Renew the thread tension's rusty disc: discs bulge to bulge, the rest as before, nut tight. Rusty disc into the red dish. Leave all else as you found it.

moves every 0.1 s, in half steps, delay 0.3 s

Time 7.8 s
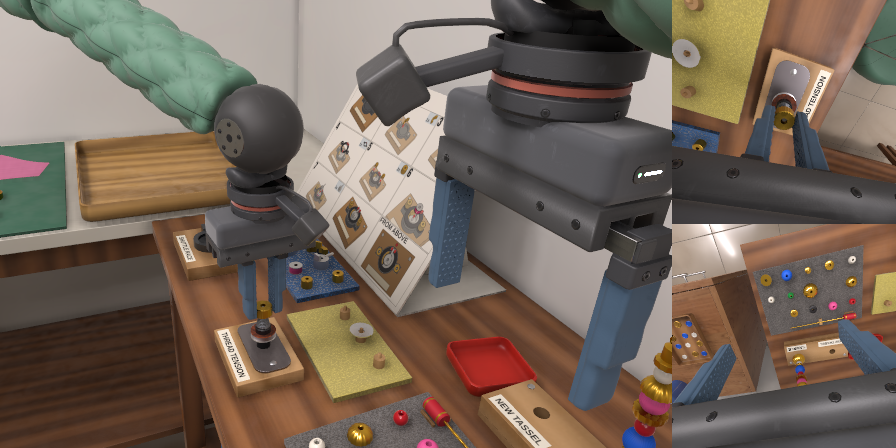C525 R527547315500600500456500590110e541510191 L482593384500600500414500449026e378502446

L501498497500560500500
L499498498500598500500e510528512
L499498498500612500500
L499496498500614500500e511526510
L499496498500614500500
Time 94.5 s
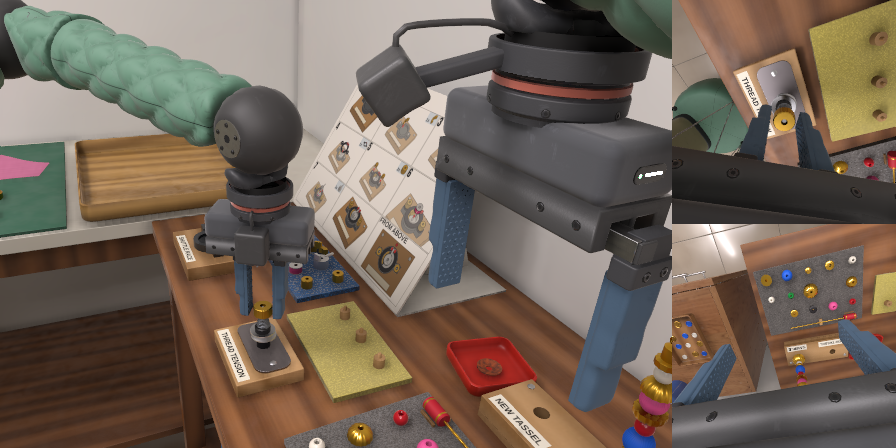C525 R527547315500600500456500590110e541510191 L482594384500600500600500496028e379528456

L499496498500390500500
L500496496500390500500e511488495
L501496497500388500500
L499496498500390500500e510484493
L499498498500390500500
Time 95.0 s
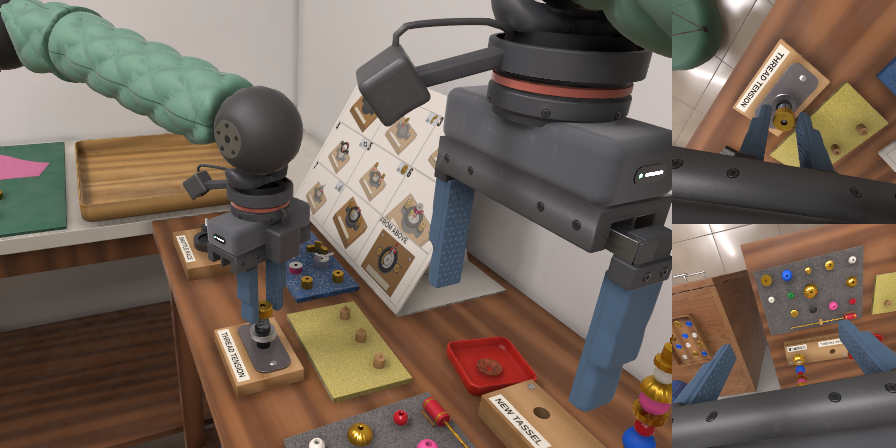C525 R527547315500600500456500590110e541510191 L482594384500600500557500582028e378524455

L498496497500390500500e509480492
L498498497500390500500
L499496498500390500500
L499496498500390500500e510484493
L499496498500390500500
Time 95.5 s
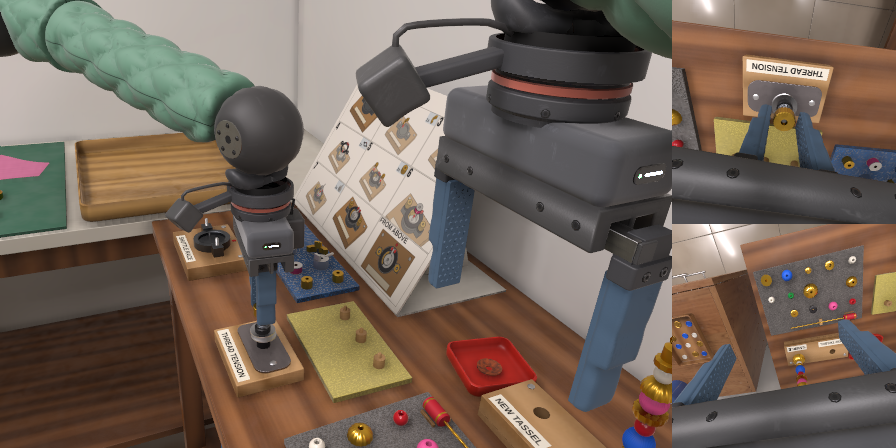C525 R527547315500600500456500590110e541510191 L482594384500600500459500591028e378519453

L500496496500390500500e512482492
L500498496500390500500
L499498498500392500500e511480491
L499496498500410500472
L499496498500452500500
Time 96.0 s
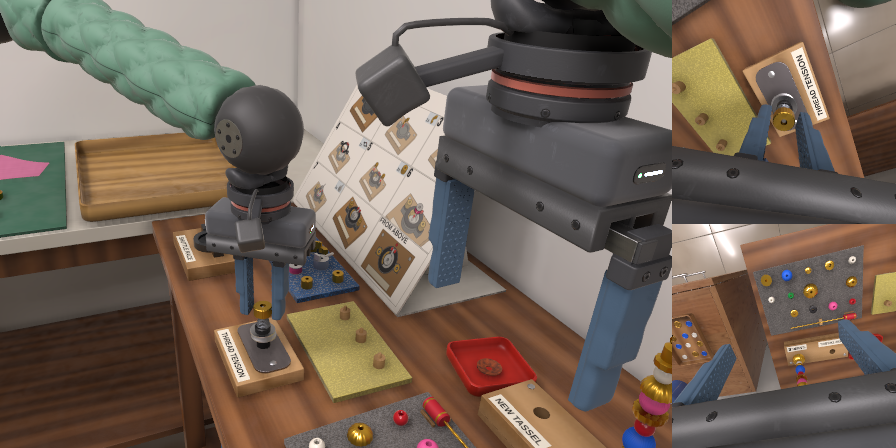C525 R527547315500600500456500590110e541510191 L482593384500600500401500513028e378515452

hold
hold
hold
hold
L498496497502520499500
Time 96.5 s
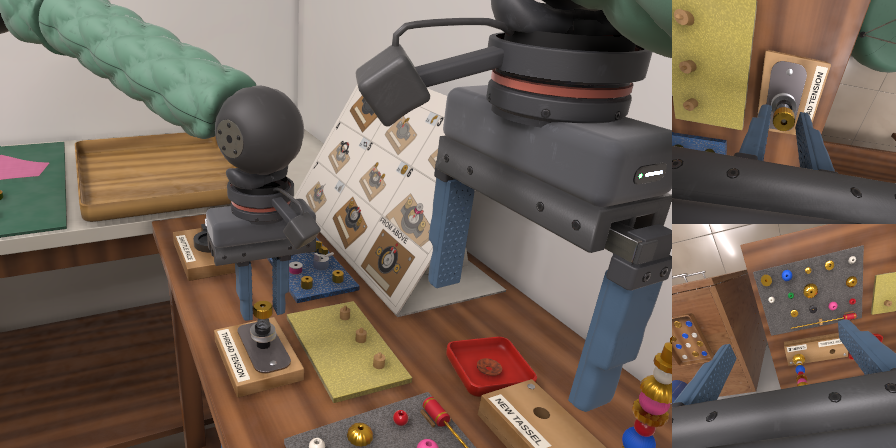C525 R527547315500600500456500590110e541510191 L482594384500600499407500463026e378512451

L498496497502562499500e511512502
L498496497500596500500
L498496497500608500500e512522507
L498496497500612500500
L498496497500610500500e512516504
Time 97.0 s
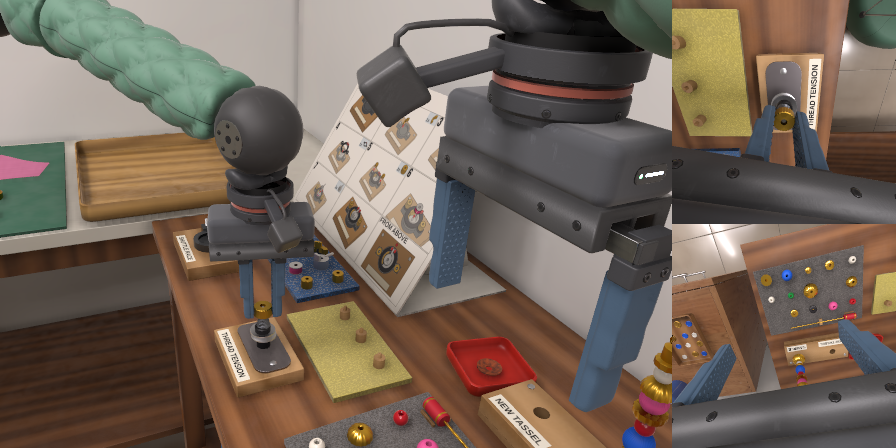C525 R527547315500600500456500590110e541510191 L482594384500600500400500492021e378513451

L498496497500610500500
L498496497500610500500e512518504
L498496497500608500500
L498496497500610500500e512518504
L498496497500608500500
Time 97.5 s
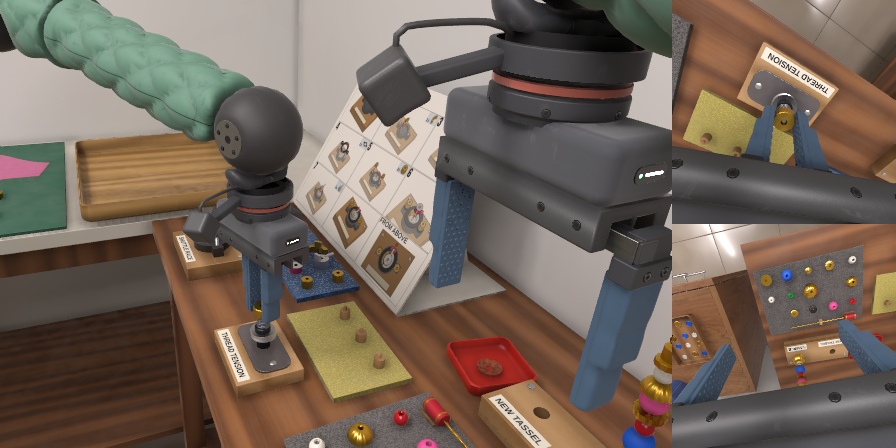C525 R527547315500600500456500590110e541510191 L482594384500600500441500581021e378518453

L498496497500610500500e511514502
L498496497500610500500
L498496497500610500500
L498496497500610500500e516518502
L498496497500608500500
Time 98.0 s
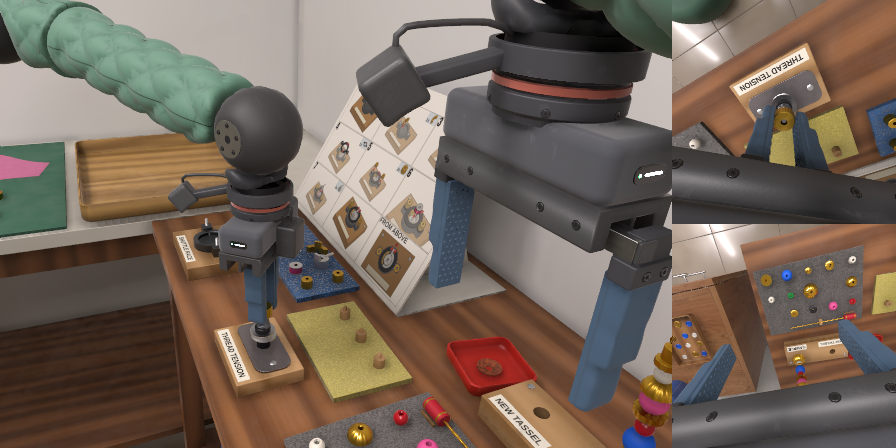C525 R527547315500600500456500590110e541510191 L482594384500600500537500593021e378522454

L498496497500610500500e513512501
L498496497502612499500
L498496497502608499500e514516500
L498496497500608500500
L498498497500612500500e512510500
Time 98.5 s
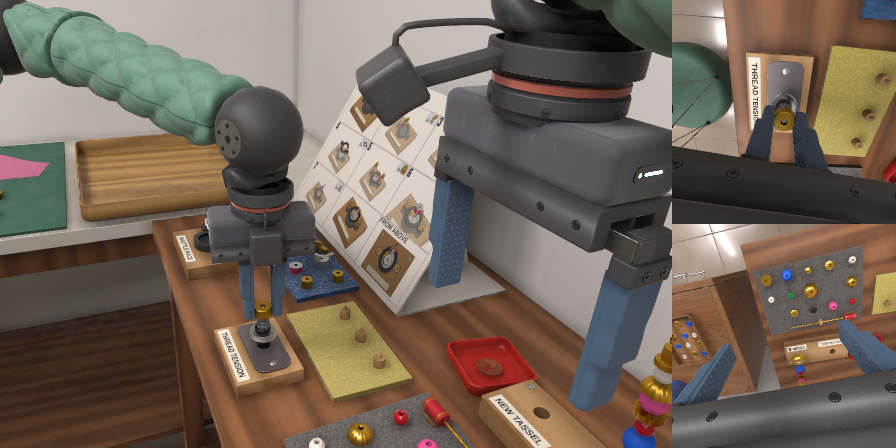C525 R527547315500600500455500590110e541510191 L482594384500600500599500516021e379526455

L499498498500612500500
L499498498501610502500
L499498498500610500500e511516502
L499498498500612500500
L499498498500612500500e508510502
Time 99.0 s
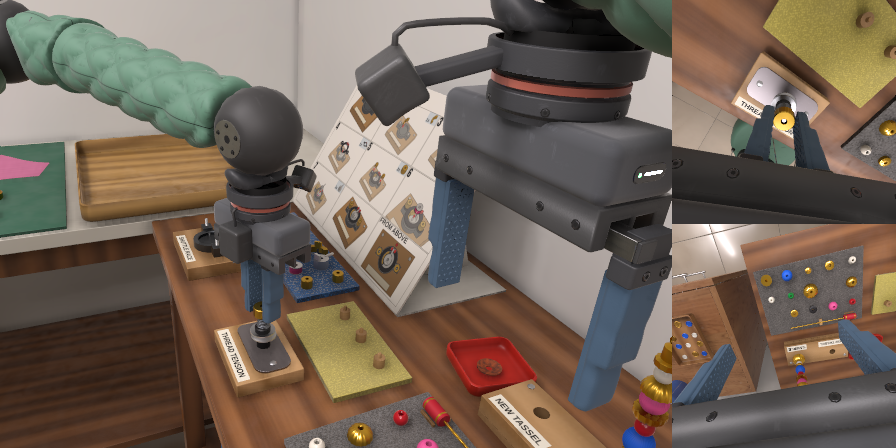C525 R527547315500600500455500590110e541510191 L482594384500600500566500425021e379529456

L499498498500604500500
L501498497500564500500
L501498497500524500500
hold
hold
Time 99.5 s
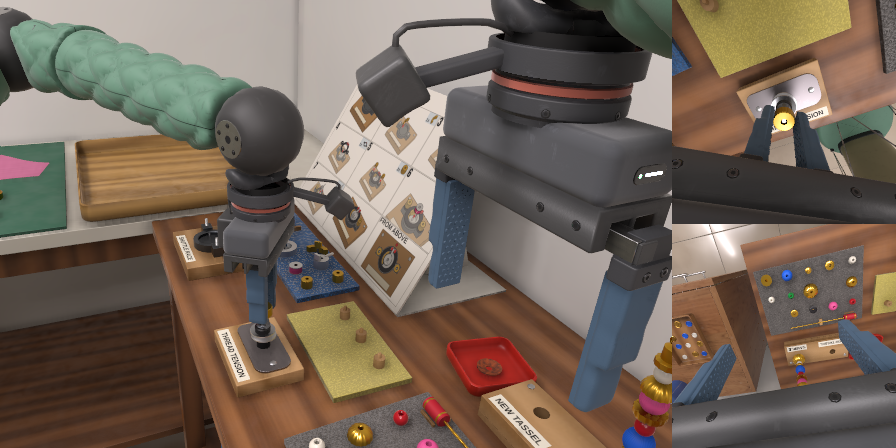C525 R527547315500600500456500590110e541510191 L482594384500600500476500403021e379533457

L498498497502500499519
hold
hold
L499496498
L499492498
L499474498
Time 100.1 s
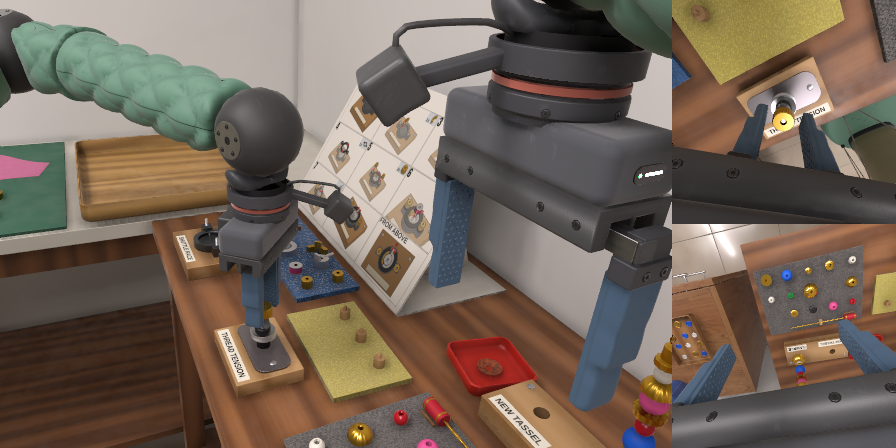C525 R527547315500600500455500590110e541510191 L482594384500600500472500404040e380533457

L501452497
L501420497e503468493
L498402497e503462491
L498414497e505470492
L500442496e508482495
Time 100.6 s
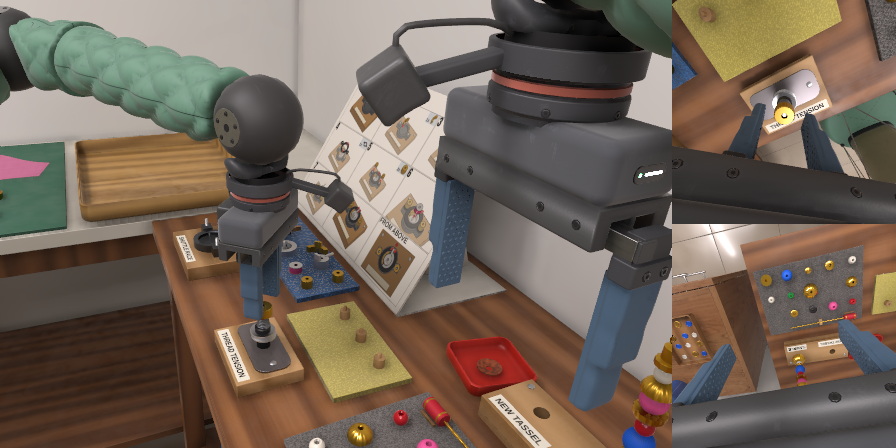C525 R527547315500600500456500590110e541510191 L482589384500600500472500404040e379532456

L501470497
L499488498
hold
hold
hold
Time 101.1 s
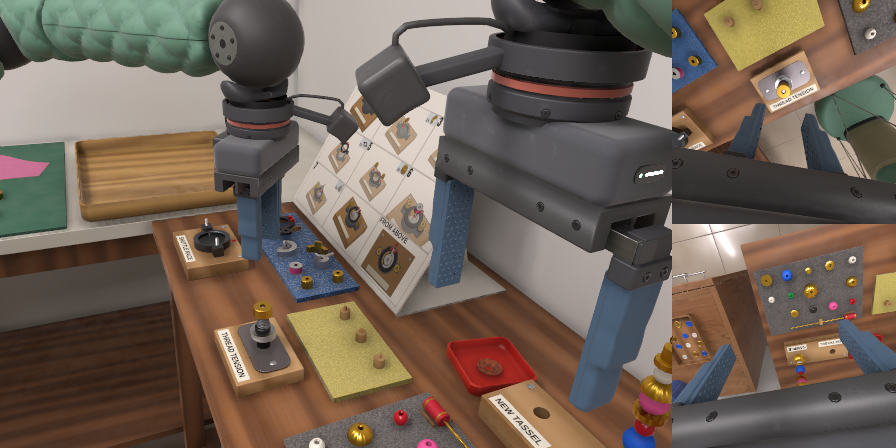C525 R527547315500600500456500590110e541510191 L482571384500600500472500404040e378524455

hold
hold
hold
hold
hold
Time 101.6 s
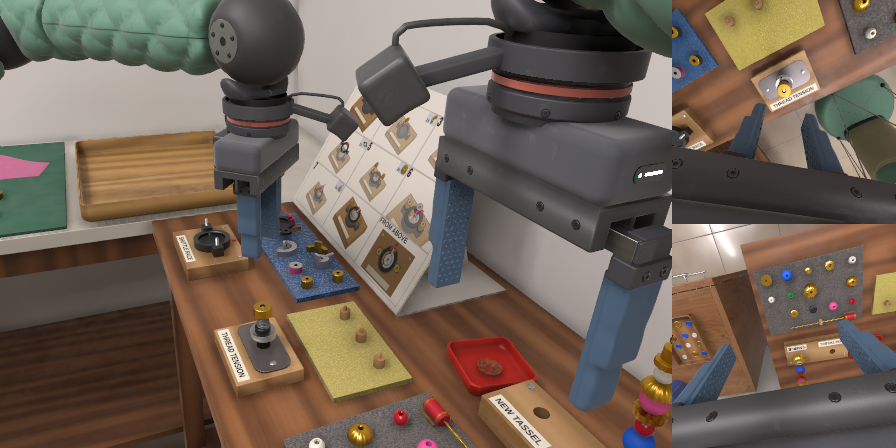C525 R527547315500600500456500590110e541510191 L482571384500600500472500404040e378524455

hold
hold
hold
hold
hold
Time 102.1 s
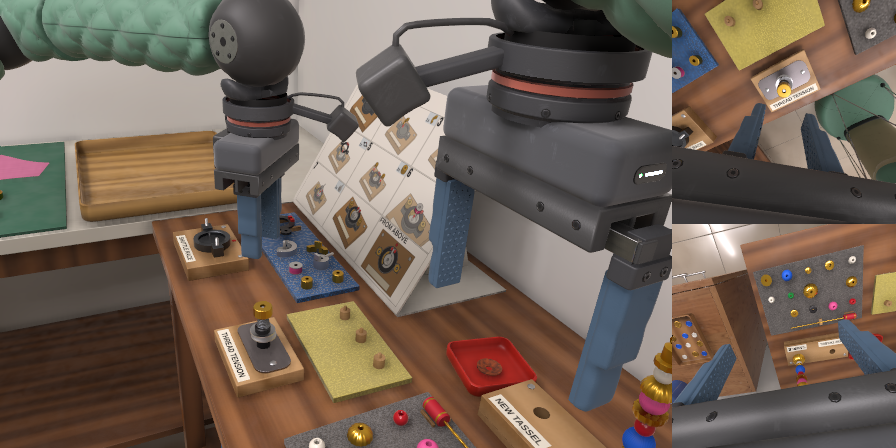C525 R527547315500600500456500590110e541510191 L482571384500600500472500404040e378524455

done
